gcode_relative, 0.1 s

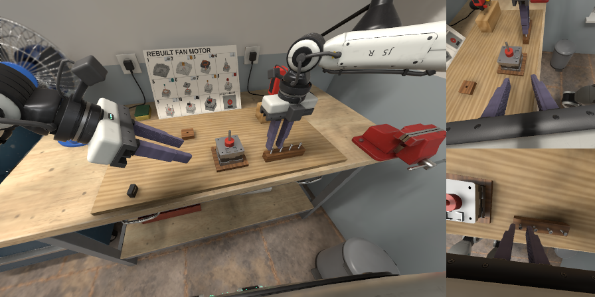R 473 -219 990, 0 0 -100, 11 -99 0, 25. L 408 61 1070, 27 -66 -71, -93 -38 0, 47. Base. Camera 150 -10 1331, 69 -9 -72, -12 -99 0

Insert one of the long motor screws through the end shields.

T1 G91 G1 X-0.1 Y0.4 Z-3.5
